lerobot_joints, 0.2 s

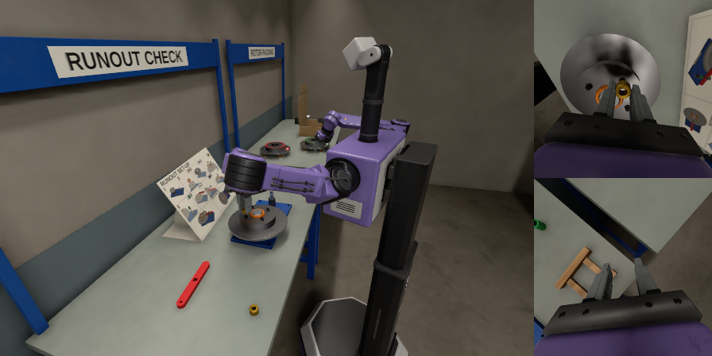R joints 119 98 69 130 38 98 24, 452 -421 1035, 45 -19 -87, -37 -93 1, 40. L joints 143 61 34 124 82 86 112, 417 268 990, 0 -1 -100, 100 -2 0, 27. Torso joints 766. Base. Camera -217 905 1551, 57 -70 -43, -79 -61 -4
{"right_j1.pos": 118.8, "right_j2.pos": 97.9, "right_j3.pos": 69.3, "right_j4.pos": 130.1, "right_j5.pos": 38.1, "right_j6.pos": 97.9, "right_j7.pos": 24.5, "right_grip.pos": 43, "left_j1.pos": 143.4, "left_j2.pos": 60.6, "left_j3.pos": 34.1, "left_j4.pos": 123.8, "left_j5.pos": 82.0, "left_j6.pos": 85.8, "left_j7.pos": 112.0, "left_grip.pos": 29, "t1.pos": 765.9, "forward.pos": 0.0, "left.pos": 0.0, "turn_left.pos": 0.0}

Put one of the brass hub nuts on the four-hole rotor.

{"right_j1.pos": 118.8, "right_j2.pos": 97.9, "right_j3.pos": 69.3, "right_j4.pos": 130.1, "right_j5.pos": 38.1, "right_j6.pos": 98.0, "right_j7.pos": 24.5, "right_grip.pos": 43, "left_j1.pos": 142.5, "left_j2.pos": 60.6, "left_j3.pos": 33.7, "left_j4.pos": 123.7, "left_j5.pos": 81.3, "left_j6.pos": 84.8, "left_j7.pos": 112.8, "left_grip.pos": 18, "t1.pos": 765.9, "forward.pos": 0.0, "left.pos": 0.0, "turn_left.pos": 0.0}
